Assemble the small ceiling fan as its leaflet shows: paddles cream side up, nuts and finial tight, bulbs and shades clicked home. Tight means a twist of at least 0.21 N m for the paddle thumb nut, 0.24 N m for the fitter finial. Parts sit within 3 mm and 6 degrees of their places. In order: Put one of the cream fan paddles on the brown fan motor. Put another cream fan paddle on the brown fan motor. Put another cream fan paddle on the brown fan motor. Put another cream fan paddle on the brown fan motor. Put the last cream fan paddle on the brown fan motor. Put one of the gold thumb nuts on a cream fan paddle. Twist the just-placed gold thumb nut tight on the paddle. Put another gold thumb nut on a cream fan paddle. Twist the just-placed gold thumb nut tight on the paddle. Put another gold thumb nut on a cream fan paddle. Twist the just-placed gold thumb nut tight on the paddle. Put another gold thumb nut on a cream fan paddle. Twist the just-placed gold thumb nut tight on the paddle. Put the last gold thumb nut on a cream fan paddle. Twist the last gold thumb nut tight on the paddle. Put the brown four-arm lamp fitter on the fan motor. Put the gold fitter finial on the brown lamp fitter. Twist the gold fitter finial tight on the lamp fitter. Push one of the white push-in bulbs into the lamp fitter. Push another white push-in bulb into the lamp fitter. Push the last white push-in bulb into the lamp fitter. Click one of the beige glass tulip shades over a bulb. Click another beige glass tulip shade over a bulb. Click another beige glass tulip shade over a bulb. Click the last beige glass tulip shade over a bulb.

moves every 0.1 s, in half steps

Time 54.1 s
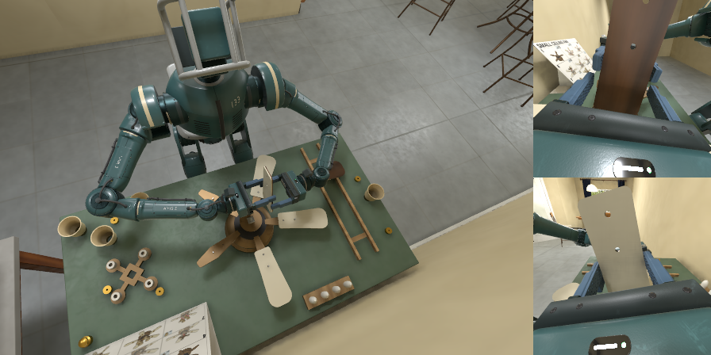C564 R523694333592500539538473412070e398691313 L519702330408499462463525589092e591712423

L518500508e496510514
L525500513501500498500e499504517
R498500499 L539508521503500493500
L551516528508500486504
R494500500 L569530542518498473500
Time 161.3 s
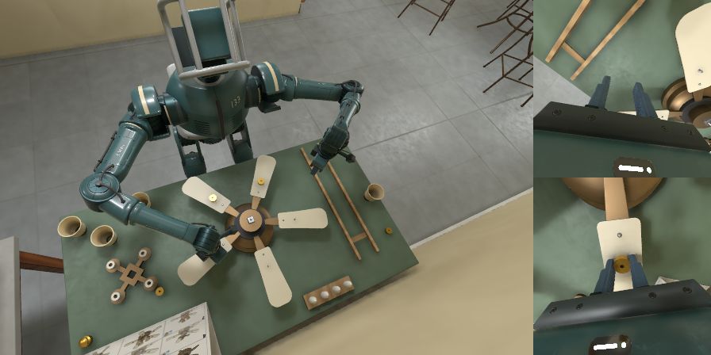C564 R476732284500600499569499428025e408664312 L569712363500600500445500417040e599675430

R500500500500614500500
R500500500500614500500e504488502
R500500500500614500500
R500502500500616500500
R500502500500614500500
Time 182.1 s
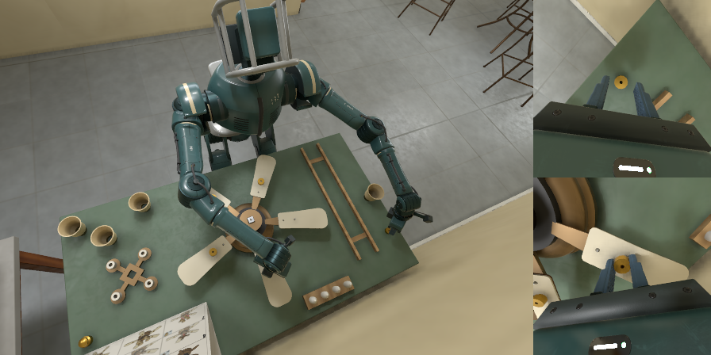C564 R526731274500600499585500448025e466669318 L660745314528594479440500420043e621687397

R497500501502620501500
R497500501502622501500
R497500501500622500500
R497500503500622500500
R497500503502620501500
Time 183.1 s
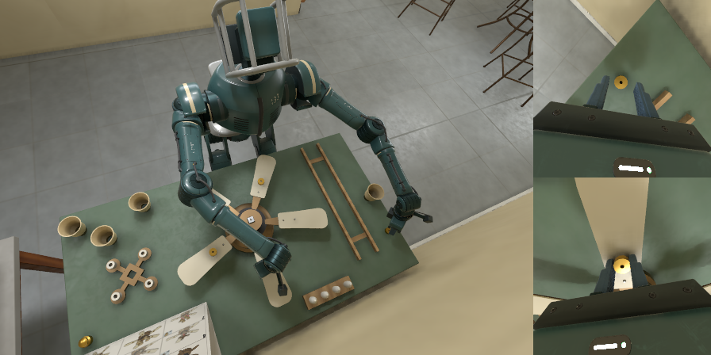C564 R526731273499600499409499459025e467666319 L660745314528594479440500420043e621687397

R498500504501620498500
R498500506502622501500
R498500504503620499500
R498500504503622499500
R498500504503622499500
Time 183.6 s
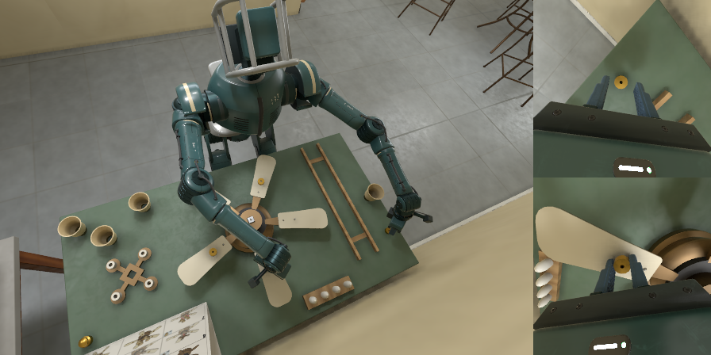C564 R526732274500600499421500561025e467664320 L660745314528594479440500420043e621687397

R500500504500620500500
R500500504500622500500
R500500504500622500500
R498500504500618500500
R499500502500582500500
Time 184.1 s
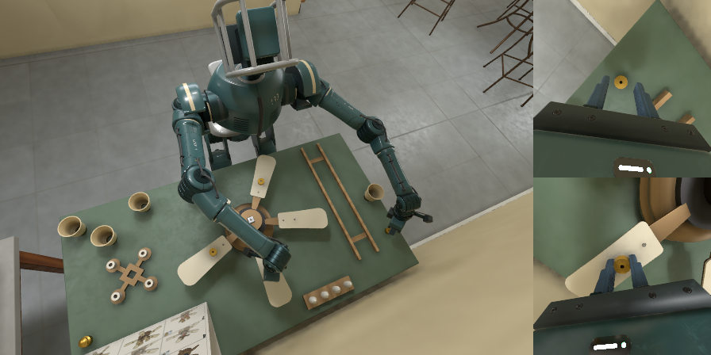C564 R525732274499600499516501599025e468662320 L660745314528594479440500420043e621687397

R499500502500536500500
hold
hold
R499500502500500500512
hold
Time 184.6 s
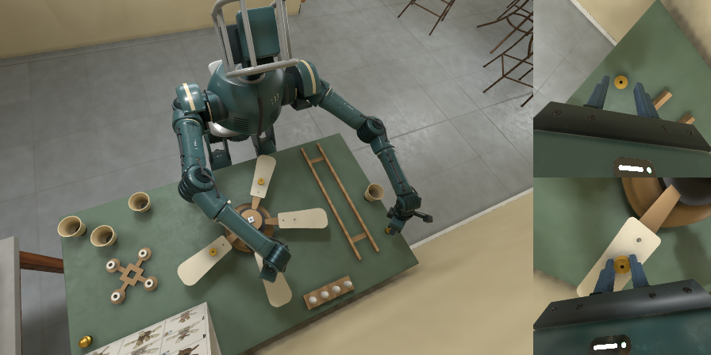C564 R525732274499600499531501595030e468662320 L660745314528594479440500420043e621687397

hold
hold
R500500500501498498500
R500500500501462498500e503498499
R500500500500416500500
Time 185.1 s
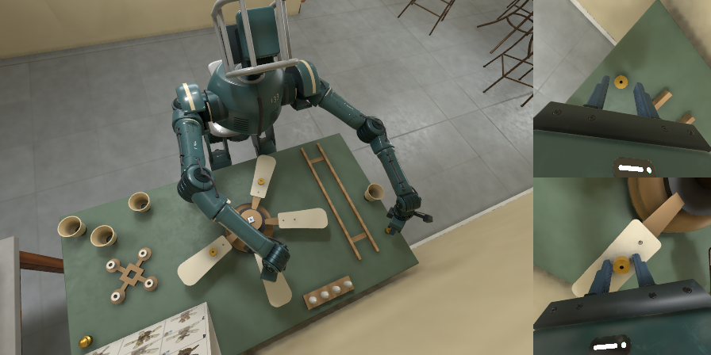C564 R525732274500600499513501599037e468662320 L660745314528594479440500420043e621687397

R502500501500390500500
R500500500500384500500
R500500500500382500500
R500500500500382500500
R500500500498382499500
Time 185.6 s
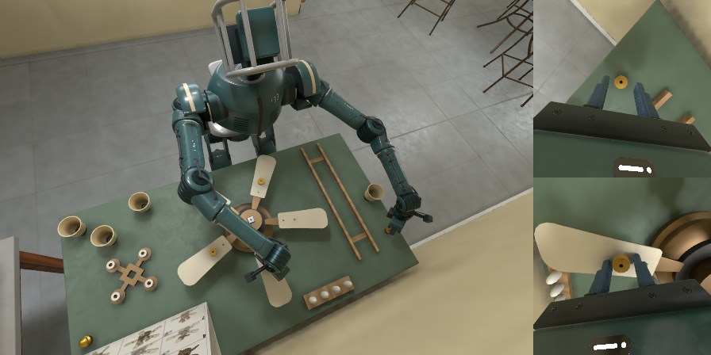C564 R526731274500600500420500560037e467664320 L660745314528594479440500420043e621687397

R500502500498382499500
R500500500500382500500
R500500500500382500500
R500500500500382500500
R500500500500382500500
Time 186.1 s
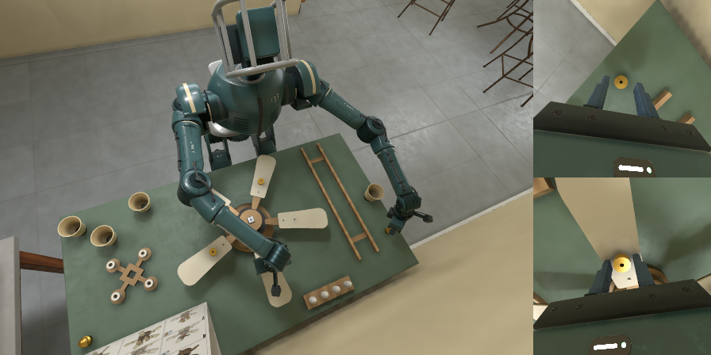C564 R525732274500600500409499459037e466667319 L660745314528594479440500420043e621687397

R500500500500382500500e500502500
R500500500500380500500
R500500500498380499500
R500500500500382500500
R500500500500382500500
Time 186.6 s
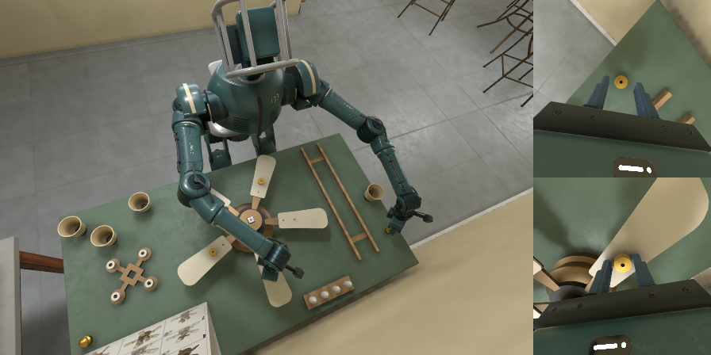C564 R525732274499600499493499400037e466668319 L660745314528594479440500420043e621687397

R500500500500382500500
R500500500500382500500
R500500500500382500500
R500500500500382500500
R500500500500384500463
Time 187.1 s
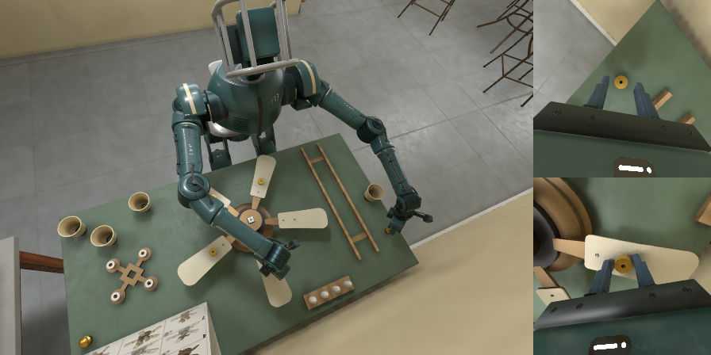C564 R525732274500600499584500446037e465670318 L660745314528594479440500420043e621687397

R500500500500420500500
R500500500500466500500
hold
R497500501500504500500
R497500501502540501500e504490502
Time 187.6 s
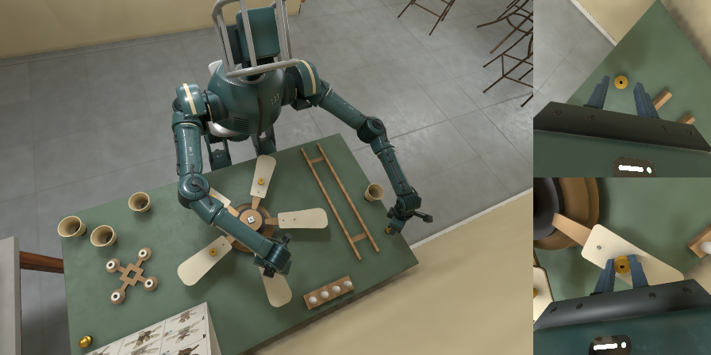C564 R526732274500600499594500466025e465671318 L660745314528594479440500420043e621687397

R497502501502584501500
R497502501500612500500
R497502501500620500500
R497502501502622501500
R497502501502620501500
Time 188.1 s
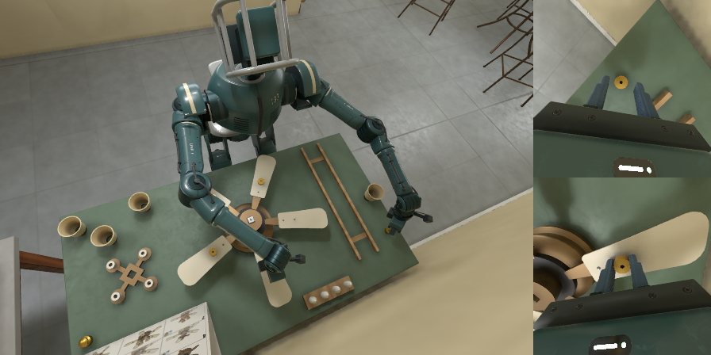C564 R526732274500600499522499402025e466669319 L660745314528594479440500420043e621687397

R497502503502620501500
R497502503502620501500
R497502503502622501500
R497502503502620501500
R496502505502620501500
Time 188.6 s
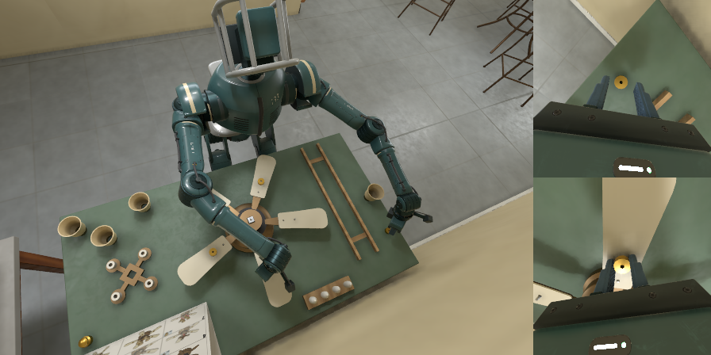C564 R526732273500600499426499433025e466668319 L660745314528594479440500420043e621687397

R496502505500620500500e499486502
R498502506501622498500
R498502506503622499500
R498502506503620499500
R498502506503618499500
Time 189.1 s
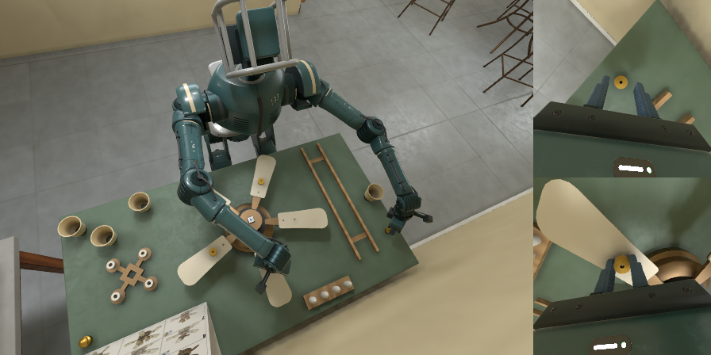C564 R526732273500600498406500534025e467665319 L660745314528594479440500420043e621687397

R500502506503620499500
R500502504503620499500
R500502504503622499500
R500502504503622499500
R500502504503620499500
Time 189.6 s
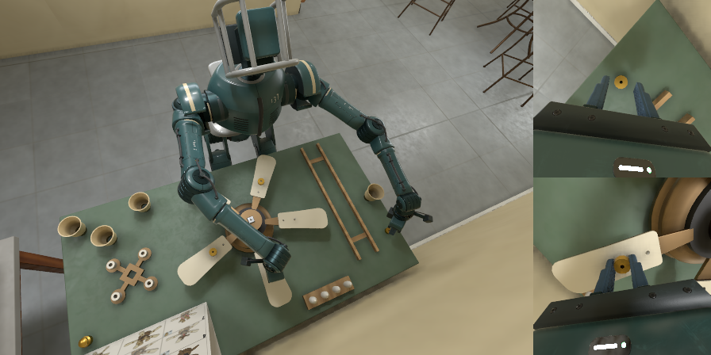C564 R525732274500600499484501599025e468664320 L660745314528594479440500420043e621687397

R500502504501618498500e506486502
R501502503501584498500
hold
R501502503502508501500
hold
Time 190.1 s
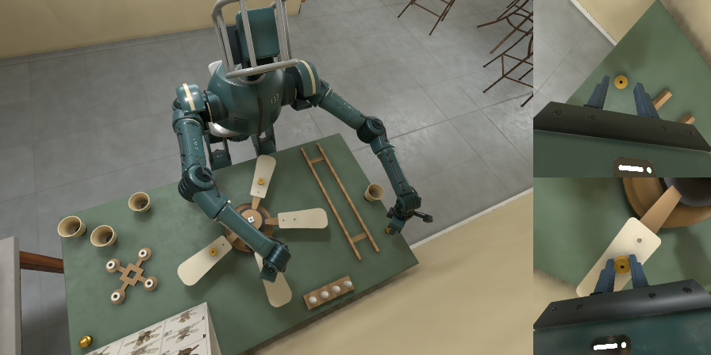C564 R525732274499600499531501595025e469662320 L660745314528594479440500420043e621687397

hold
R501502503500502500512
hold
hold
hold
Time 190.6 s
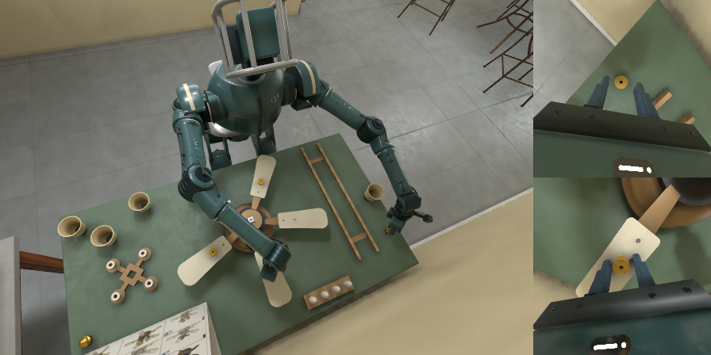C564 R526732274499600499531501595037e469662320 L660745314528594479440500420043e621687397

R500500500502496501500
R500500500500460500500
R500500500501416498500
R498500499500390500500
R498500499500384500500
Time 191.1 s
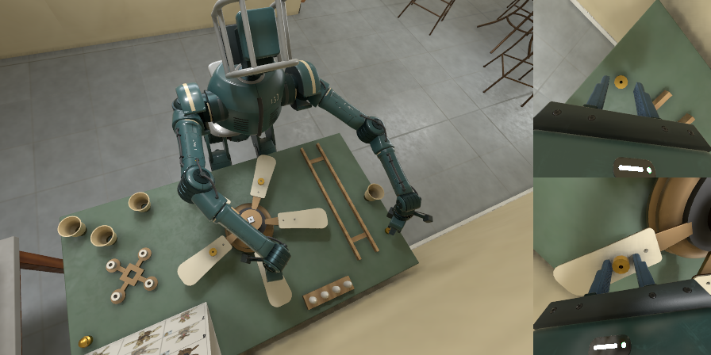C564 R525732274500600499472501596037e468663320 L660745314528594479440500420043e621687397

R500500500500382500500
R500500500500380500500
R500500500500382500500
R500500500500382500500
R500500500500382500500
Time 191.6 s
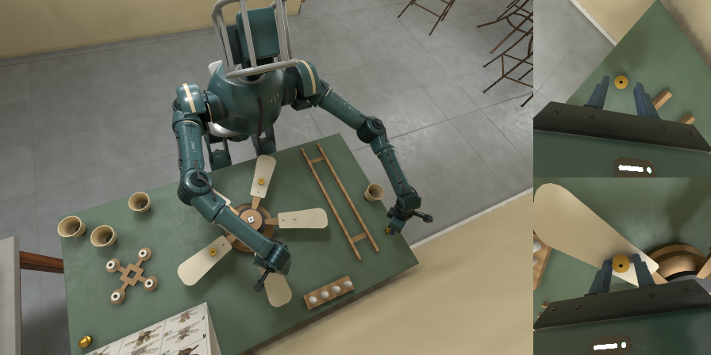C564 R525732274499600500402500520037e467666319 L660745314528594479440500420043e621687397

R501500498498382499500e496502498
R500500500498384499500
R500500500500382500500
R500502500500380500500
R500500500500382500500
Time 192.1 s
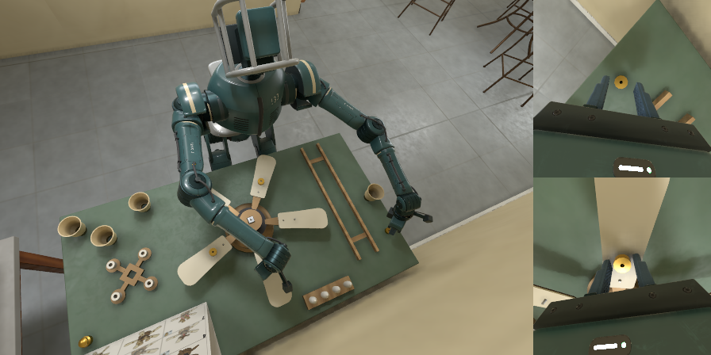C564 R526732274500600499435499424037e466667319 L660745314528594479440500420043e621687397

R500500500500382500500
R500500500500382500500
R500500500500382500500
R500500500500382500500
R500500500500382500500e500502500
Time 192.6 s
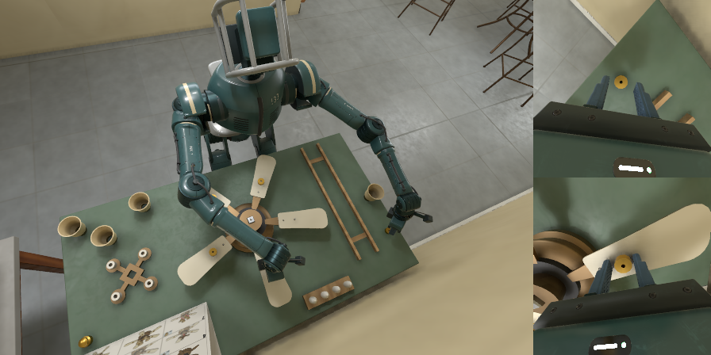C564 R525732274500600499535499406037e465670318 L660745314528594479440500420043e621687397

R500500500500384500500
R500500500500382500500
R500500500500384500463
R500500500500420500500
R500500500500464500500
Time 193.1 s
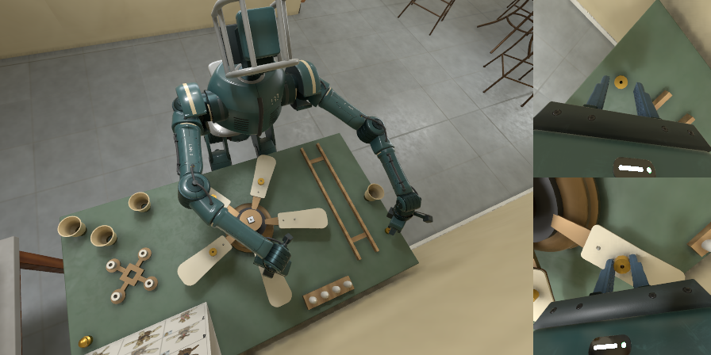C564 R526732274500600499595500468026e465670318 L660745314528594479440500420043e621687397

hold
R497500501500504500500
R497500501500542500500
R497500501500588500500
R497502501500616500500e502488501
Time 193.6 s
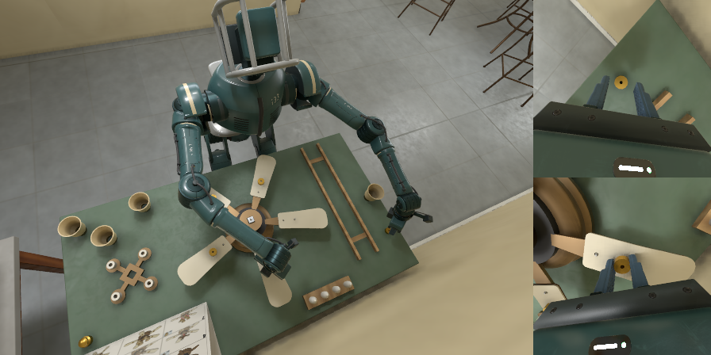C564 R526732274500600499576499435025e465670318 L660745314528594479440500420043e621687397

R497502501500622500500
R497502501502624501500
R497502501502624501500
R497502503500626500500
R497502503500624500500
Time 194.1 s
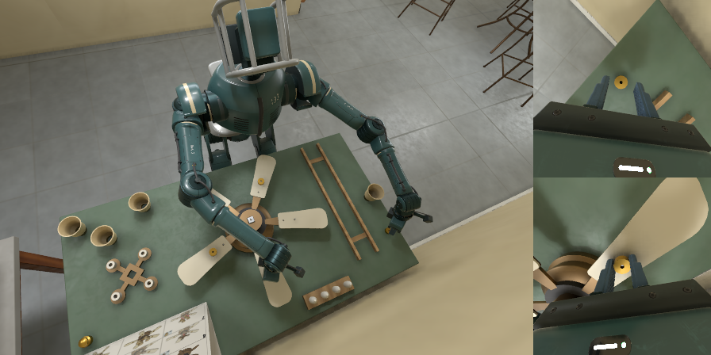C564 R526732274500600499476499403025e466668319 L660745314528594479440500420043e621687397

R497502503502624501500
R497502503502624501500
R496502505502626501500
R496502505503626499500
R498502506501624498500
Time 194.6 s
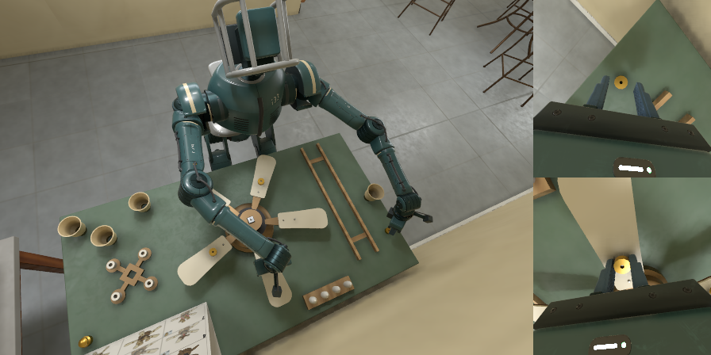C564 R526732273500600499403499478025e467667319 L660745314528594479440500420043e621687397

R498502506502624501500e503488503
R498502506502624501500
R498502506503622499500
R500502506503622499500
R500502504503622499500
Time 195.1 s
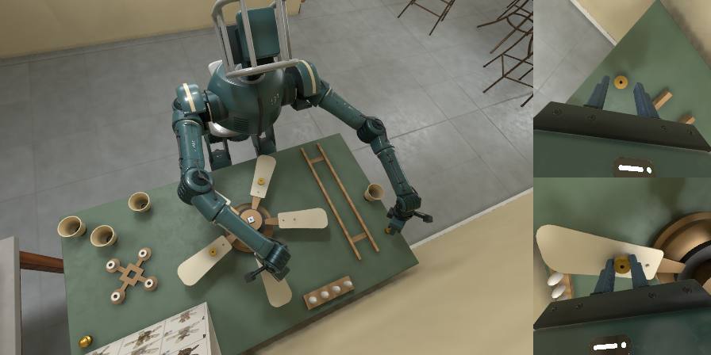C564 R525732273500600499435501576025e467664319 L660745314528594479440500420043e621687397

R500502504502600501500
R500502504502572501500
R500502504501542498500
hold
hold
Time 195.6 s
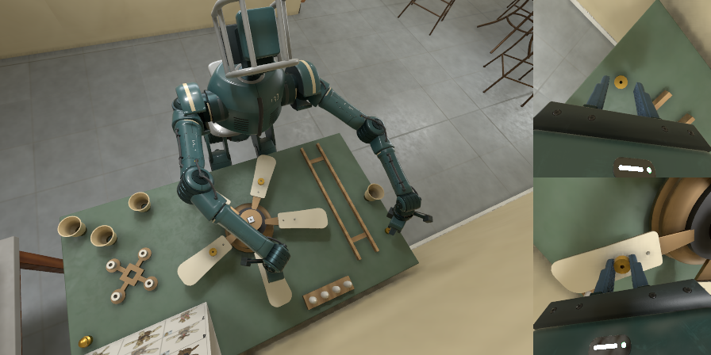C564 R525732274500600499473501596025e467663320 L660745314528594479440500420043e621687397

R500500500500500500500
hold
hold
hold
R500500500500500500515
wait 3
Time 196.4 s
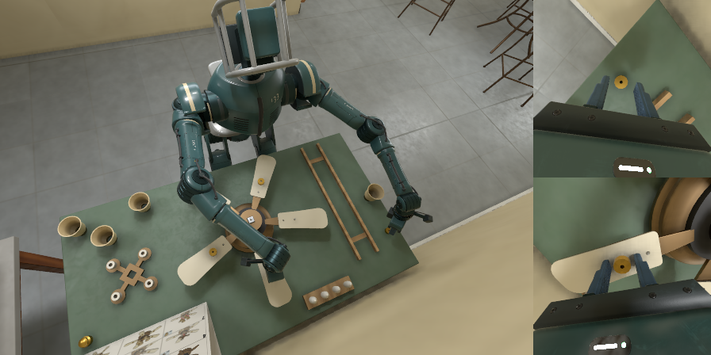C564 R525732274500600499473501596040e467664320 L660745314528594479440500420043e621687397

hold
hold
R499496502500502500500 L500510500500498500500
R501492503502504501500 L501522498500496500500
R501486503 L499540497500492500500
R499480502 L499550497500490500500
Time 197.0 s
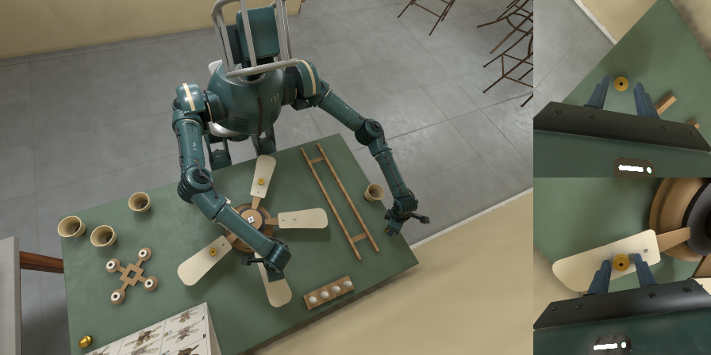C564 R526730274500600499474500597040e468663320 L660751314528594480443500418043e619689396

R487476499500498500500 L500546500500490500500
R470476498500494500534 L500530500498492499460
R444480498500488500500 L500514500500496500460
R416486497500484500500 L500506500500500500460
R389494496500478500500 L500500500500500500466
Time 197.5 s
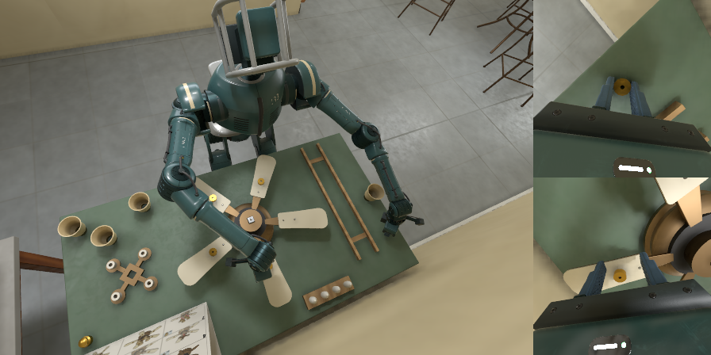C564 R512725274500600499465501594063e456658319 L660757314529594481447500415027e617692394

R375498497500474500500
R365498495500470500500
R363498494502470501500
R363496494502472501500
R365496495502472501500
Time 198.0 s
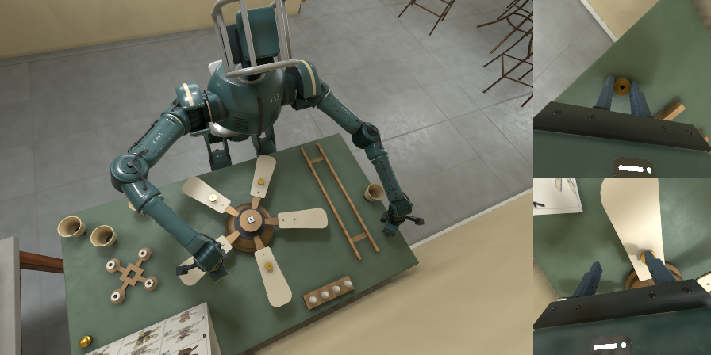C564 R476724273500600499442501582074e425657323 L660757314529594481447500415027e617692394

R364494497500470500500e406506538
R366496498499472502500e415506542
R367500496499472502500
R370508495502472501500
R372522494502470501500e438538539
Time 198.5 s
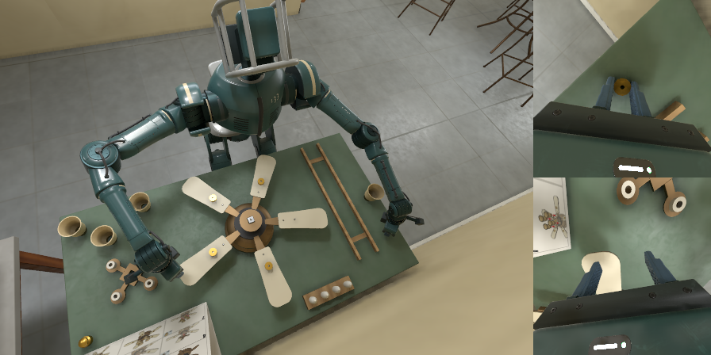C564 R441725272500600500423500564074e403661334 L660757314529594481447500415027e617692394

R376538495500470500500
R380556495499472502500
R387566496499472502500
R399566497500474500500
R415556497500478500500
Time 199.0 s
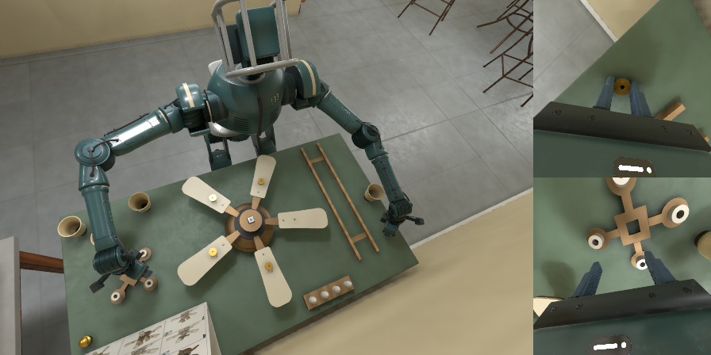C564 R412740272500600500410500543074e392670342 L660757314529594481447500415027e617692394

R440538499499484502500
R461524499499490502500
R483510499
hold
hold
L500496500
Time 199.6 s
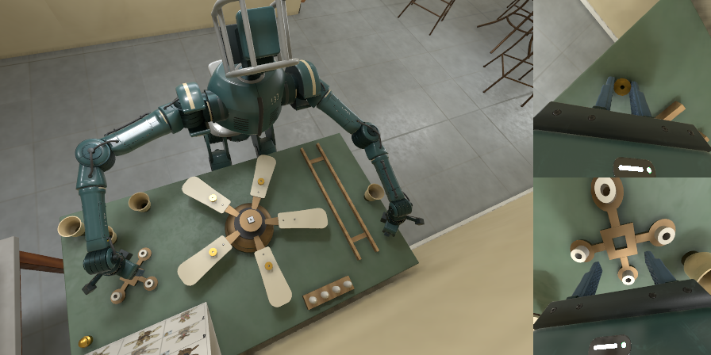C564 R405744272500600500407500537074e391672343 L660757314529594481447500415027e617692394

L500492500
L500486500
L498480499
L487474501
L469470502
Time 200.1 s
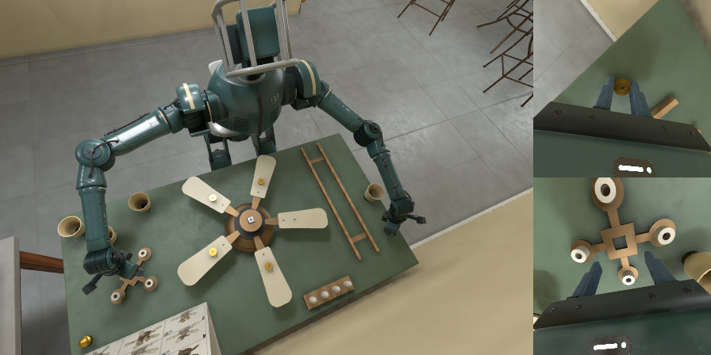C564 R405744272500600500407500537074e391672343 L658752314529594481447500415027e619691395

L441468501500498500500
L414466503
L390464504500496500500
L375464504e508482508
L367460502502496501500
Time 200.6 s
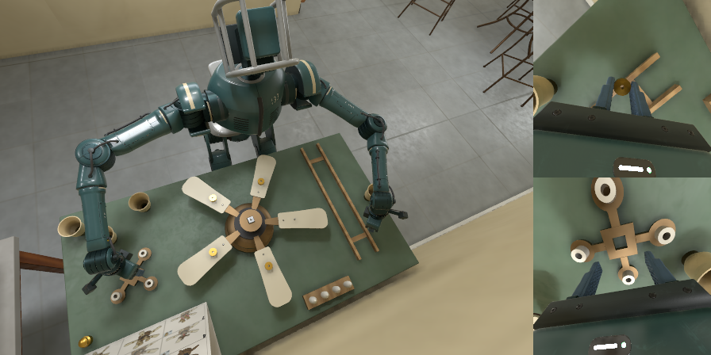C564 R405744272500600500407500537074e391672343 L631743315530594482449499414027e623687401

L366458504502496501500
L366456504502496501500
L366454504501496503500
L367454502501496503500
L368454503500496500500e465482448
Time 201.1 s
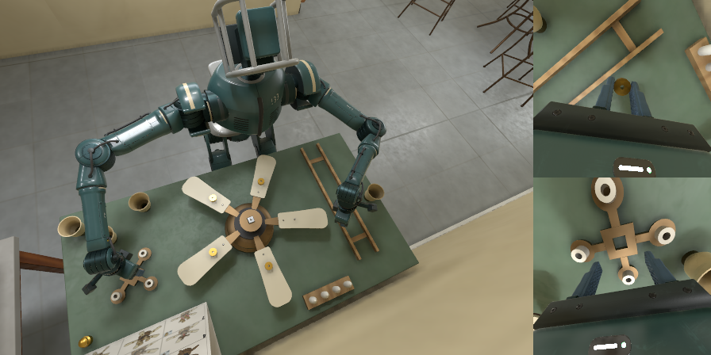C564 R405744272500600500407500537074e391672343 L597731317530594483452499412027e619684394

L366458504500496500500e457482443
L363462505502496501500e449482440
R500502500 L361470504501496503500e440470436
Re500504500 L366478504500496500500e435448438
L377482504500496500500e432448445
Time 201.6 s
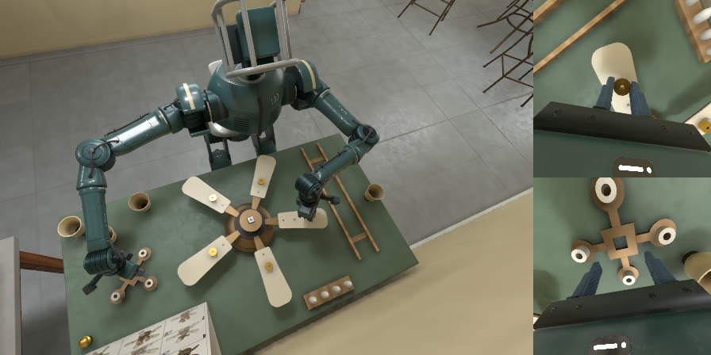C564 R405744271500600500407500537074e391673343 L562723319531594484456500410027e604676378

Re500496500 L394488503e433458454
L423494502501498503500e452470471
L452494501
L478498501
hold
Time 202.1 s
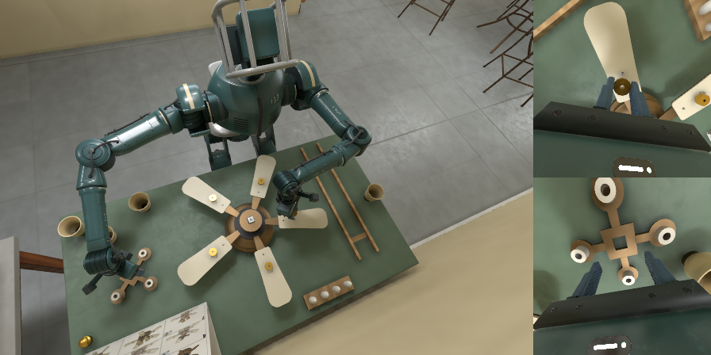C564 R405745272500600500407500537074e391673343 L547721320530594485457500410027e593669371

hold
L511504494
L519510491
L522526490
L516540492
